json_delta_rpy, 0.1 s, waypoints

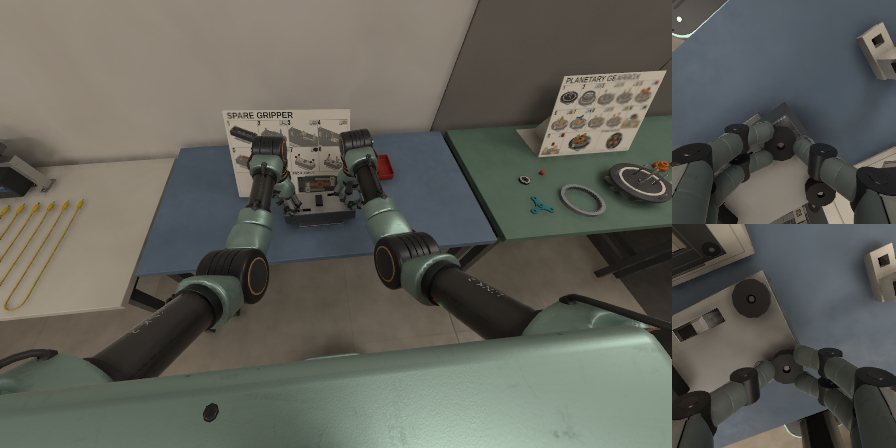R 614 -104 895, 0 0 -100, -36 -93 0, 15, tips 0 -16 144, 12 16 146, -12 15 146. L 614 105 894, 0 0 -100, 62 78 0, 15, tips 0 16 145, 12 -16 146, -12 -16 146. Base. Camera 127 -7 1529, 54 -5 -84, -10 -100 0

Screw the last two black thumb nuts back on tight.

{"right": {"position": {"x": 0.8, "y": -1.0, "z": 0.6}, "rotation": {"roll": 0.4, "pitch": 0.0, "yaw": -40.9}, "grip": 0.00, "thumb": {"thumb_x": 0.0, "thumb_y": 24.0, "thumb_z": -11.8}, "index": {"index_x": 0.0, "index_y": -19.0, "index_z": -8.3}, "middle": {"middle_x": 0.0, "middle_y": -17.0, "middle_z": -7.2}}, "left": {"position": {"x": -0.2, "y": -1.4, "z": 0.7}, "rotation": {"roll": 0.1, "pitch": -0.4, "yaw": -40.7}, "grip": 0.01, "thumb": {"thumb_x": 0.0, "thumb_y": -23.9, "thumb_z": -12.0}, "index": {"index_x": 0.0, "index_y": 18.2, "index_z": -7.2}, "middle": {"middle_x": 0.0, "middle_y": 18.2, "middle_z": -7.3}}, "base": {"forward": 0.3, "left": 0.3, "turn_left": 0.0}}
